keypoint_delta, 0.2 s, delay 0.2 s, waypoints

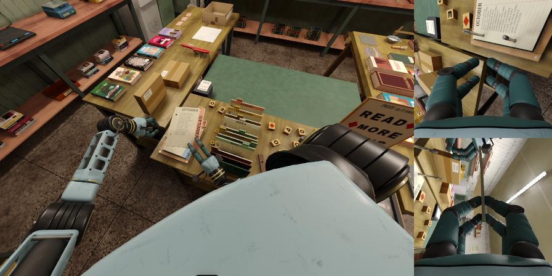R -52 500 262, -60 -21 77, -9 -94 -32, 0, tips 18 -7 129, 19 7 130, -19 8 130, -19 -6 131. L -275 590 402, 33 80 51, -14 57 -81, 11, tips 19 13 131, 19 -14 131, -19 -14 131, -19 14 131. Base. Head -30 60. Camera 738, 0 87 50, 100 0 0

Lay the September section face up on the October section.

R406581534533493520540491524t500525483i500460466m500460466r500538465 L499500500501498503500503496t500500500i500500500m500500500r500500500 B500500501
